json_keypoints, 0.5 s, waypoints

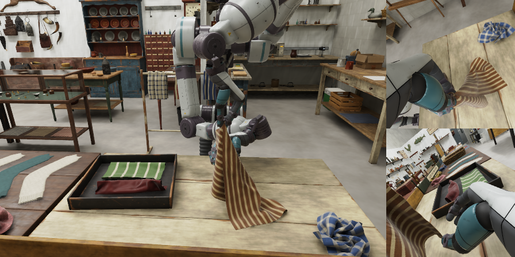R 589 18 911, 87 -20 -45, -23 -97 1, 32, tips 21 32 153, 30 84 155, 6 84 154. L 668 10 1104, 11 -29 -95, 35 -89 31, 0, tips 22 -55 153, 29 -70 157, 6 -58 154. Base. Camera 1499 11 1402, -93 -11 -36, -11 99 -2
{"right": {"points": [484.7, 42.4, 965.0, 594.9, 43.1, 911.0, 583.3, -7.3, 911.3], "thumb": [21.1, 32.1, 153.5], "index": [29.7, 83.9, 154.8], "middle": [5.8, 84.5, 154.3]}, "left": {"points": [654.9, 44.7, 1218.5, 671.6, 0.9, 1107.6, 664.7, 18.6, 1101.3], "thumb": [21.9, -54.5, 153.2], "index": [29.0, -70.4, 156.6], "middle": [6.2, -58.5, 154.0]}, "base": [0.0, 0.0, 0.000]}

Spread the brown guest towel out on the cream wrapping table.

{"right": {"points": [500.4, 38.8, 959.7, 610.7, 39.6, 905.8, 599.1, -10.8, 906.0], "thumb": [20.9, 31.8, 153.5], "index": [29.7, 84.1, 154.9], "middle": [5.8, 84.7, 154.2]}, "left": {"points": [655.0, 44.5, 1218.5, 671.7, 0.7, 1107.6, 664.8, 18.4, 1101.4], "thumb": [23.8, -77.7, 143.4], "index": [29.0, -46.9, 147.7], "middle": [6.5, -52.8, 150.5]}, "base": [-0.1, -0.1, 0.000]}
